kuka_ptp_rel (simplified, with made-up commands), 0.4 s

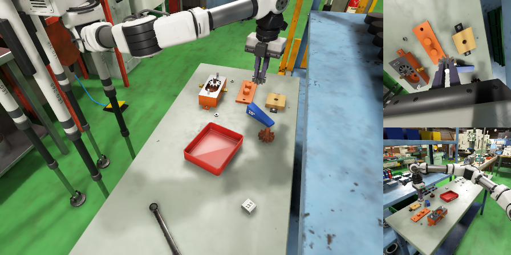R joints 36 104 -88 74 -77 96 -34, 844 23 120, 0 -1 -100, 95 -30 1, 11. Torso joints 582. Base. Camera 820 -701 536, -22 69 -69, 96 26 -4

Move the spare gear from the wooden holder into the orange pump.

PTP_REL {A1 13.96, A2 0.63, A3 5.10, A4 25.40, A5 2.72, A6 -1.55, A7 4.40}
GRIP(0.0)
